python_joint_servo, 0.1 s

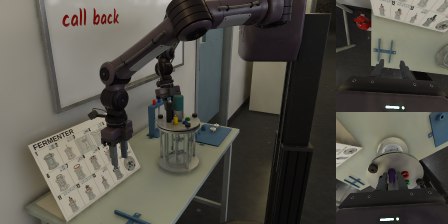R joints 89 27 -125 93 -47 14 26, 422 -77 249, -20 23 -95, -76 -65 0, 27. L joints 88 43 -124 71 -55 9 -76, 537 349 239, 0 0 -100, -29 -96 0, 44. Torso joints 942. Base. Camera 252 1108 691, 15 -93 -34, -99 -15 -2
right.servo_j([1.559, 0.463, -2.174, 1.616, -0.826, 0.238, 0.456])
right.gripper.move(0.027)
left.servo_j([1.529, 0.755, -2.166, 1.234, -0.960, 0.163, -1.326])
left.gripper.move(0.044)
torso.move(0.942)
base.move(0.000, 0.000, 0.000)

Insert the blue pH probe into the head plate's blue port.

right.servo_j([1.604, 0.490, -2.154, 1.664, -0.862, 0.252, 0.473])
left.servo_j([1.530, 0.756, -2.166, 1.236, -0.960, 0.162, -1.325])
